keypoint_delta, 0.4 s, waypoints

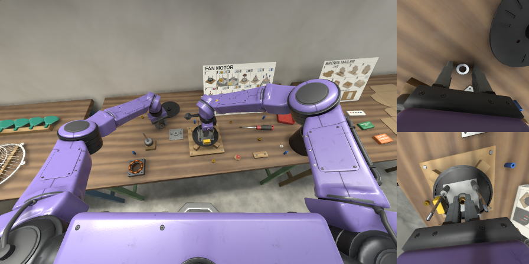R 38 629 398, 0 100 0, -12 0 99, 14. L -228 701 495, 0 100 0, 83 0 56, 46. Base. Head 0 57. Camera 714, 0 84 54, 100 0 0

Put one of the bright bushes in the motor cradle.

R499502501501499488499500508 L500500501466501476532500521 B500500500 E500499
